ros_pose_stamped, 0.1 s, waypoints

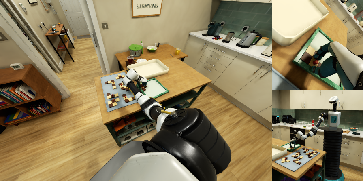R 471 -547 47, -1 -3 -100, -19 -98 3, 27, tips 15 27 124, 24 67 125, 6 70 125, -10 41 59, -22 40 54. Base. Head -44 47. Camera 50 -61 668, 49 -47 -73, -70 -72 0
pose: {position: {x: 0.4715, y: -0.5468, z: 0.0470}, orientation: {x: 0.996, y: -0.093, z: -0.006, w: 0.014}}
gripper: {position: 0.0267}
thumb: {thumb_x: 0.0146, thumb_y: 0.0269, thumb_z: 0.1244}
index: {index_x: 0.0237, index_y: 0.0674, index_z: 0.1254}
middle: {middle_x: 0.0063, middle_y: 0.0698, middle_z: 0.1252}
ring: {ring_x: -0.0097, ring_y: 0.0412, ring_z: 0.0590}
little: {little_x: -0.0217, little_y: 0.0404, little_z: 0.0537}
base: {forward: 0.0000, left: 0.0000, turn_left: 0.000}
head: {pan: -0.770, tilt: 0.818}

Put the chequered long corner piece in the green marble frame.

pose: {position: {x: 0.4708, y: -0.5474, z: 0.0743}, orientation: {x: 0.996, y: -0.093, z: -0.004, w: 0.015}}
gripper: {position: 0.0268}
thumb: {thumb_x: 0.0147, thumb_y: 0.0258, thumb_z: 0.1245}
index: {index_x: 0.0237, index_y: 0.0675, index_z: 0.1252}
middle: {middle_x: 0.0063, middle_y: 0.0680, middle_z: 0.1253}
ring: {ring_x: -0.0097, ring_y: 0.0405, ring_z: 0.0651}
little: {little_x: -0.0208, little_y: 0.0393, little_z: 0.0589}
base: {forward: -0.0004, left: 0.0003, turn_left: -0.001}
head: {pan: -0.761, tilt: 0.816}
